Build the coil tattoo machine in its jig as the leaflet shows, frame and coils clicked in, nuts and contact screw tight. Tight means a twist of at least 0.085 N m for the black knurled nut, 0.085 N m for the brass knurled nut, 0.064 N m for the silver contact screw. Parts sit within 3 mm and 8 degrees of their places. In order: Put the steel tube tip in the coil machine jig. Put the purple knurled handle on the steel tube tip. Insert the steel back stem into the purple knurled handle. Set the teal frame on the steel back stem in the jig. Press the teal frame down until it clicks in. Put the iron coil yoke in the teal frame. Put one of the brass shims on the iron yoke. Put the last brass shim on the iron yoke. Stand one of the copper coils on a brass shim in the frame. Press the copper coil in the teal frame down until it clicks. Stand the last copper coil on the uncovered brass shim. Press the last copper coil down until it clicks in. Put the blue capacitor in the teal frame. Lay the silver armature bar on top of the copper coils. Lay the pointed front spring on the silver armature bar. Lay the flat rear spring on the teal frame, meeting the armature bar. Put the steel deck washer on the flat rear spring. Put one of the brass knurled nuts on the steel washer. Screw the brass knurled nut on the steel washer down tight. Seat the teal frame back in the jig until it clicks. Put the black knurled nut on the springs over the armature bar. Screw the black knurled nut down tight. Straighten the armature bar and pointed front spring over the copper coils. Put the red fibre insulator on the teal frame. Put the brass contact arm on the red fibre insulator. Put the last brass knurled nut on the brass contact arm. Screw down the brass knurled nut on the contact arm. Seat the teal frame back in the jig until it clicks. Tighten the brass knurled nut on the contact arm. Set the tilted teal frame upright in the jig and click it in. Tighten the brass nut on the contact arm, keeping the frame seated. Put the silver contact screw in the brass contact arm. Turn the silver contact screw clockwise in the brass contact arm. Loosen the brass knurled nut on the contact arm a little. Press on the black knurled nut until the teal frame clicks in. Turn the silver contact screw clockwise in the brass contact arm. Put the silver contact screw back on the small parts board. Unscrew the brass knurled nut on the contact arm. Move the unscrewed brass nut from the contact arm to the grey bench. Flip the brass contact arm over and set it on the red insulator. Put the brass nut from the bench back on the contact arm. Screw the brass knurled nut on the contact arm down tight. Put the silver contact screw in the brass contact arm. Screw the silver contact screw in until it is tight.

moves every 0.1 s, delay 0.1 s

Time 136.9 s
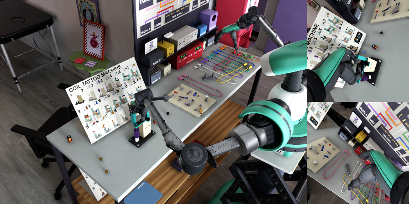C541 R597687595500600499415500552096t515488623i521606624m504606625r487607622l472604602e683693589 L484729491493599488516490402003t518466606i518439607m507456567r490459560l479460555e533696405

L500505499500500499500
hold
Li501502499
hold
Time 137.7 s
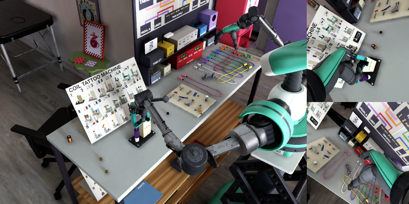C541 R597687595500600499415500552096t515488623i521606624m504606625r487607622l472604602e683693589 L484731491494599488516489402003t518466606i519440607m507456567r490459560l479460555e534696405

Lt500502500i500498500
hold
hold
L500499500
L500496500
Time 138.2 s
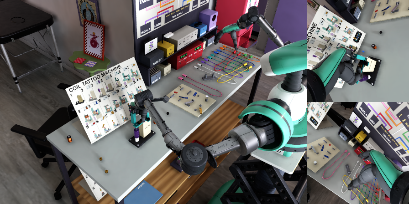C541 R597687595500600499415500552096t515488623i521606624m504606625r487607622l472604602e683693589 L484731491494599488516489402006t518468606i519438607m507456567r490459560l479460555e534696405

L500491500
L500486500
L500485500
L500490500t500501500m500500503r500500502l500500502
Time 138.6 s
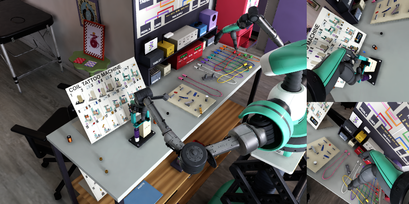C541 R597687595500600499415500552096t515488623i521606624m504606625r487607622l472604602e683693589 L484727491494599488516489402006t518468606i518438607m507456567r490459560l479460555e533696405

Lm500500505r500502503l500501503
L500499500i499499500m500500505r500502503l500501504
Lm500500504r500501503l500500502
Ll500500502
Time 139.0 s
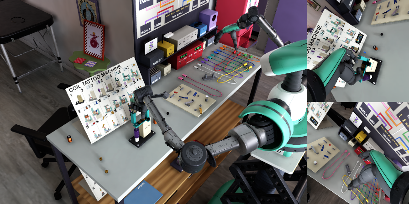C541 R597687595500600499415500552096t515488623i521606624m504606625r487607622l472604602e683693589 L484726491494599488516489402007t518469606i518437607m507457572r490461563l479461558e533695406

L501494500
L501485500r500499501
L500482500
L500489500
